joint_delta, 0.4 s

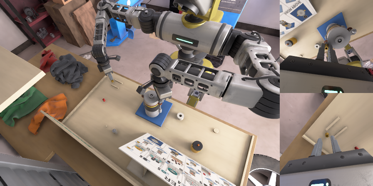R joints 77 95 -93 127 81 -77 64, 289 -383 905, 0 0 -100, 51 86 0, 29. L joints 107 19 -95 111 -74 85 50, 343 13 1039, 0 0 -100, -64 -77 0, 12. Torso joints 427. Base. Camera 628 167 1586, -40 -38 -83, -55 83 -11

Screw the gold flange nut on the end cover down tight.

R501501501501501498500500 L467504535500483533010488 T499 B500500500
